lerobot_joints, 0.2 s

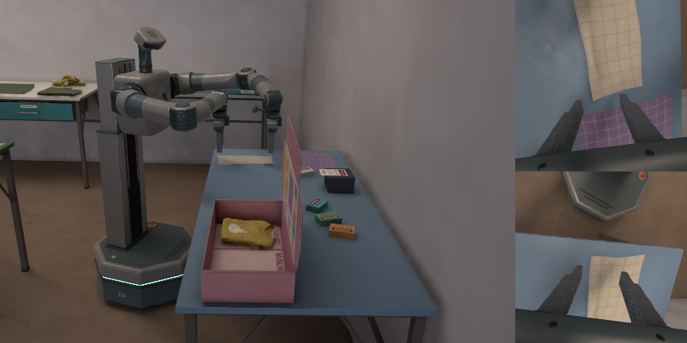R joints 90 29 -86 123 -85 79 -104, 459 -25 95, -8 24 -97, -28 93 25, 64. L joints 99 6 -104 64 -80 96 -106, 693 54 97, -8 24 -97, -29 92 25, 63. Torso joints 611. Base. Camera 1259 -2015 752, -27 90 -34, 95 30 3
{"right_j1.pos": 90.1, "right_j2.pos": 29.5, "right_j3.pos": -86.4, "right_j4.pos": 122.6, "right_j5.pos": -84.5, "right_j6.pos": 79.3, "right_j7.pos": -103.9, "right_grip.pos": 50, "left_j1.pos": 99.3, "left_j2.pos": 6.2, "left_j3.pos": -104.2, "left_j4.pos": 64.5, "left_j5.pos": -79.8, "left_j6.pos": 96.1, "left_j7.pos": -106.4, "left_grip.pos": 49, "t1.pos": 611.4, "forward.pos": 0.0, "left.pos": 0.0, "turn_left.pos": 0.0}

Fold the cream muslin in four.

{"right_j1.pos": 94.7, "right_j2.pos": 24.4, "right_j3.pos": -86.8, "right_j4.pos": 121.4, "right_j5.pos": -82.1, "right_j6.pos": 83.6, "right_j7.pos": -99.7, "right_grip.pos": 53, "left_j1.pos": 101.2, "left_j2.pos": 11.8, "left_j3.pos": -101.6, "left_j4.pos": 71.0, "left_j5.pos": -78.9, "left_j6.pos": 93.7, "left_j7.pos": -105.1, "left_grip.pos": 52, "t1.pos": 612.1, "forward.pos": 0.0, "left.pos": 0.0, "turn_left.pos": 0.0}
